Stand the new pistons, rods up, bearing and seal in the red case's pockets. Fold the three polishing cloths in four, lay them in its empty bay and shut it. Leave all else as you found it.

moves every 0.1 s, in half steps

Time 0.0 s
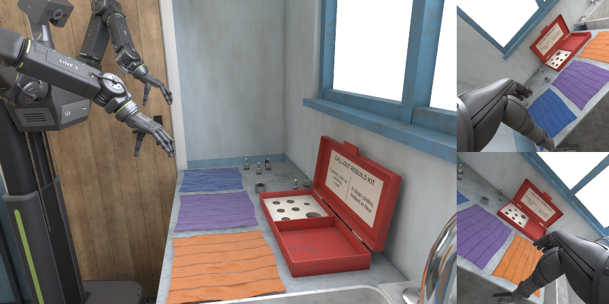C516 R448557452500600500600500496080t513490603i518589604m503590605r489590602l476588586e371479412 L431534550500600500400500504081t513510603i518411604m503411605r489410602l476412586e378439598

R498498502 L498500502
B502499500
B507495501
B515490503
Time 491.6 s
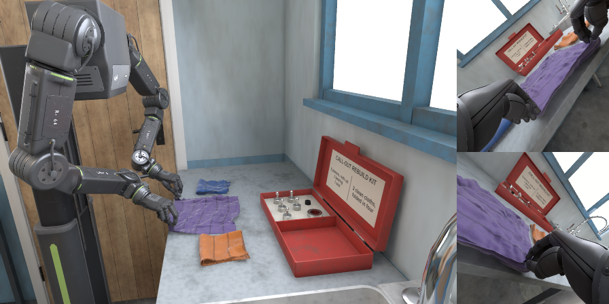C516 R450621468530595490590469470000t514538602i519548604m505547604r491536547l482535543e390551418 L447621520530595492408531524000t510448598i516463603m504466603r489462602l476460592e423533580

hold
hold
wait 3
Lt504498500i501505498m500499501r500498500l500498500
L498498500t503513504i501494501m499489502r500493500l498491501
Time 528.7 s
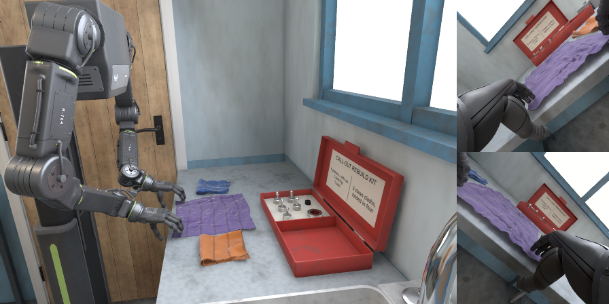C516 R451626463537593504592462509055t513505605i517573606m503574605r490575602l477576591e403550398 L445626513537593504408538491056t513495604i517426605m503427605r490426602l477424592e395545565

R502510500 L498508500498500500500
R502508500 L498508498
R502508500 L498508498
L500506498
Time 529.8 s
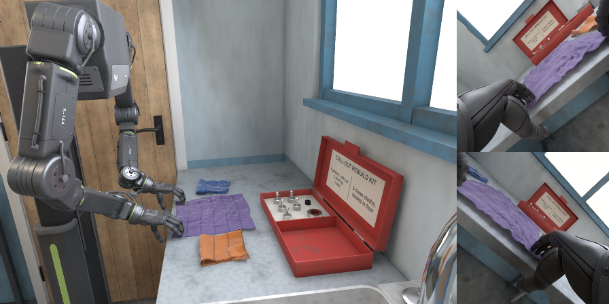C516 R451628463538593504592462509056t513505605i518574606m503574605r490574602l477574592e404551399 L445628513537593503408538490055t513494604i517426605m503427605r490427602l477426592e395546564

R496498498t500502500i500499500r500498500l500498500 Lt500496500i500504500m500504500r500503500l500503500
R496498498t500504500i500496500m500495500r500496500l500497500 L496498498t500495500m500502500r500504500l500502500
R496498498t500503500i500496500m500495500l500498500 L496498498t500499500m500502500r500502500
R496498500t500504500i500496500m500495500r500495500l500496500 L496498498t500497500i500505500m500505500r500504500l500504500
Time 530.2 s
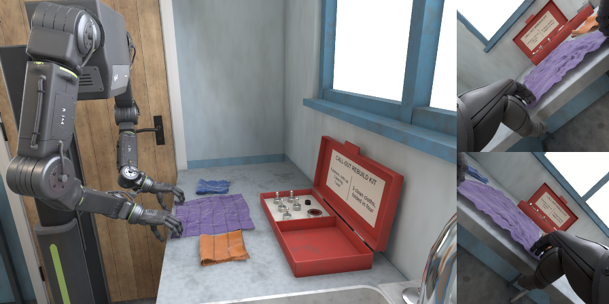C516 R450627463537593504592462509048t513510605i518571606m503571605r490568602l477569592e403551399 L445627513537593503408538490046t513488604i517430605m503429605r490432602l477430592e394546565

R496498500t500504500i500495500m500495500 L496498500l500503500
R496498498t500504500m500495500r500496500l500496500 L496498500t500496500i500505500m500505500r500504500l500504500
R496498498t500504500i500495500m500495500 L496498500i500504500m500505500
R494498498t500504500i500495500m500495500r500496500l500496500 Lt500496500i500505500m500505500r500504500l500504500
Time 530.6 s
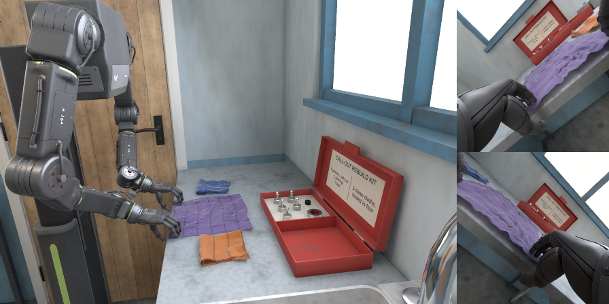C516 R450627463537593504592462509039t513515605i518566606m503567605r490564602l477565592e403550398 L444627513537593503408538490038t513485604i517436605m503434605r490436602l477435592e394545565

Rt500504500i500494500m500495500 L498498498t500497500m500505500
R496498500t500504500i500494500m500495500r500496500l500496500 L498498498t500499500i500502500m500501500r500505500l500504500
R496498500t500504500i500495500m500495500 L496498498t500493499i500505499m500503499r500505500l500504500
Rt500505500i500494500m500495500r500496500l500496500 L496498500t500496500i500505500m500506500r500503500l500504500
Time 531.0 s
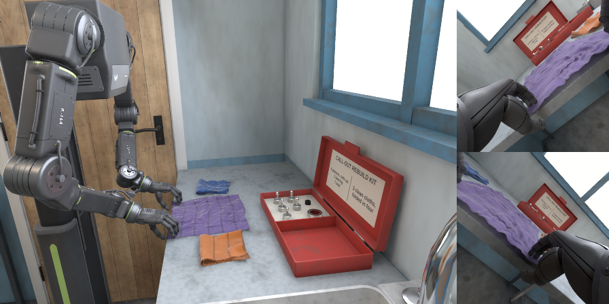C516 R449626463537593504592462509029t513519605i518560606m503562605r490559602l477561592e402550398 L444627513537593503408538490031t513481604i517440605m503436605r490442602l477440592e394545565

R496500498m500495500 Lt500497500m500505500r500502500
R496500498t500504500i500495500m500494500r500496500l500496500 L498498500t500498500i500504500m500505500r500503500l500503500
R496500498m500494500 L498498500t500497501m500506500
R496500500t500503499i500495499m500498499r500495500l500495500 L496498498t499497500i500505500r500504500l500504500
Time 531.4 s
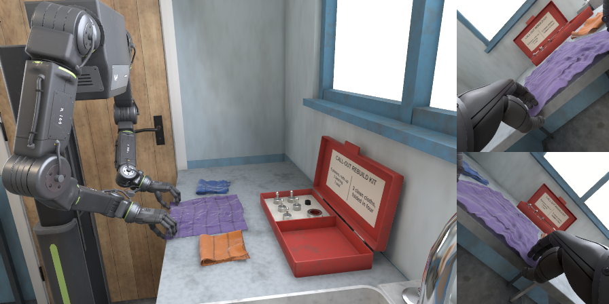C516 R448626462538593504592462509021t513524605i518556606m503559606r490555602l476557592e402550398 L443626513537593503408538490021t513477604i517445605m503442606r490445602l476443592e393545565

R496500500t500509498i500492498m500496499r500494500l501494500 L496498498t499496500m500506500
R496500500t500504500i500494499m500494499r500497500l501496500 Lt500495499i500503499m500503499r500505500l501505500
R496500500i500494500m500495500r500495500l500495500 L496498500t501488497i500506498m500505498r500505500l501505500
R496500500t500501501i500495500m500495500r500495500l500495500 Lt502483494i500509497m500506498
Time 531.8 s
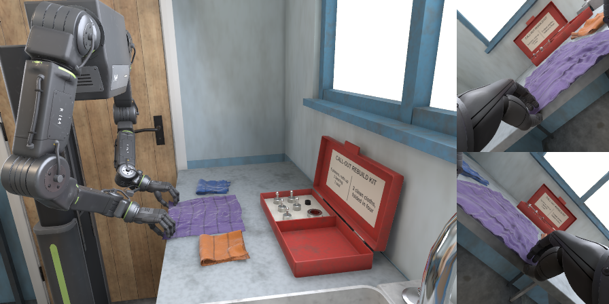C516 R448626462538593504592462509011t513529604i518552606m503554605r490550602l477551592e401550398 L443626513537593503408538490010t513470604i517450604m503446605r490450602l477449592e393545565

R496500498t500503500i500493499m500495500l500495500 Ll500502500
R496500498t500504500i500492499m500495500r500495500l500495500 L498498500m500503499r500502500l500502500
Rt500505500i500493500m500494500r500495500l500495500 Lt501492497i499506498m500502499
Ri500493499m500494500r500495500l500495500 Lm500502499
